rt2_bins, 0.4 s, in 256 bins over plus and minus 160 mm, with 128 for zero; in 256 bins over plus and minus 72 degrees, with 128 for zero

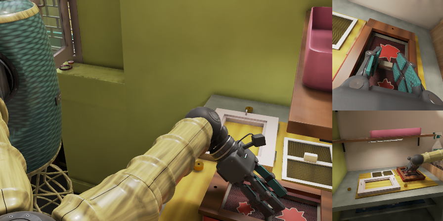R 737 -356 55, 67 -35 -65, -46 -89 0, 42. Camera 456 -902 564, 7 89 -45, 100 -7 0

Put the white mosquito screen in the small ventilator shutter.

0 129 129 144 128 128 128 159
